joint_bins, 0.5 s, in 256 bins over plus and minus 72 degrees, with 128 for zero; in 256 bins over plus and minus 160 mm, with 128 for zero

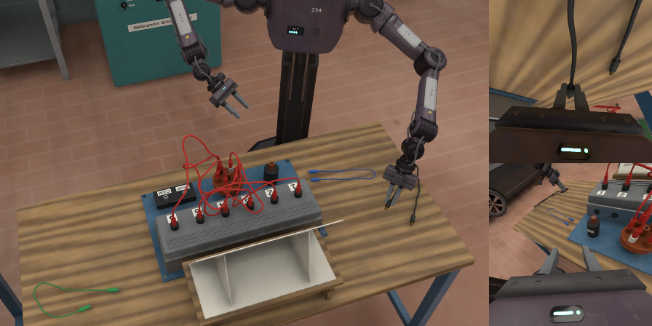R joints 40 102 -77 130 -12 23 -119, 362 -208 197, 33 77 -54, 87 -47 -13, 46. L joints 45 56 -58 71 -46 -7 60, 616 365 58, 47 -21 -85, 46 89 4, 14. Torso joints 800. Base. Camera 1816 -38 1590, -65 -7 -76, -12 99 1

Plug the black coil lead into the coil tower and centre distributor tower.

147 75 140 133 80 73 166 107 150 135 127 161 89 117 113 0 128 128 128 128
